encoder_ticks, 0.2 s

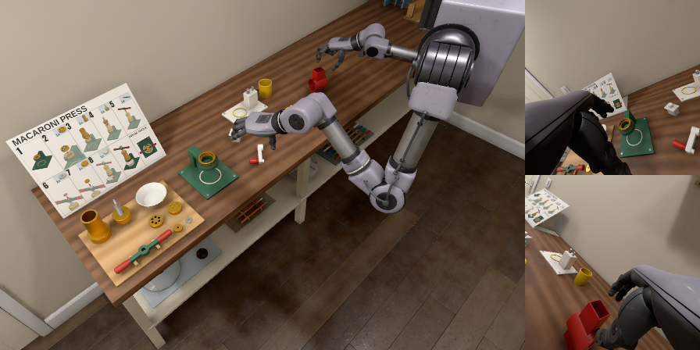R joints -18 24 120 15 -41 13, 456 -339 971, 37 7 -93, 93 5 38, 57, tips 15 11 124, 24 83 126, 5 83 125, -11 40 66, -27 38 60. L joints -2 16 135 12 -78 14, 471 296 1083, 28 -8 -96, -96 -2 -28, 96, tips 15 12 123, 26 -105 124, 5 -106 125, -16 -106 122, -40 -102 103. Torso joints 641. Base. Camera 74 1025 1854, 31 -59 -75, -90 -43 -3
1843,2326,3418,2217,1579,2199,57,15,11,124,24,83,126,5,83,125,-11,40,66,-27,38,60,2027,2227,3579,2184,1162,2212,96,15,12,123,26,-105,124,5,-106,125,-16,-106,122,-40,-102,103,641,0,0,2048

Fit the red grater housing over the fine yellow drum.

1844,2353,3411,2230,1576,2321,57,15,11,124,24,82,126,5,83,125,-11,40,67,-27,37,60,2027,2226,3578,2183,1162,2212,96,15,12,123,26,-105,124,5,-106,125,-16,-106,122,-40,-102,103,641,0,0,2048
